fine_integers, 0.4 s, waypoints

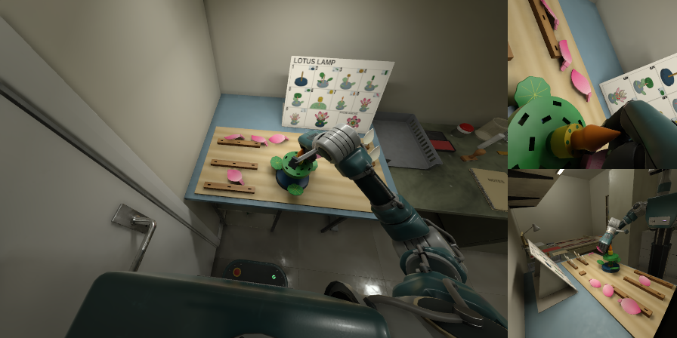R 503 -146 128, 11 -27 -96, 89 45 -2, 8, tips 15 29 124, 16 59 125, 7 44 66, -10 41 59, -22 40 54. Base. Head 7 58. Camera 121 4 618, 53 6 -85, 11 -99 0
50323,-14621,12796,15063,24713,-2524,779,1492,2877,12445,1582,5868,12492,687,4443,6628,-969,4111,5920,-2179,4018,5356,0,0,0,1142,10079

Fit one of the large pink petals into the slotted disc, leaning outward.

50284,-14622,12607,15064,24746,-2573,1955,1486,2312,12433,1468,7359,12547,639,4374,7160,-969,4111,6118,-2179,4018,5604,-14,-42,0,1142,10079
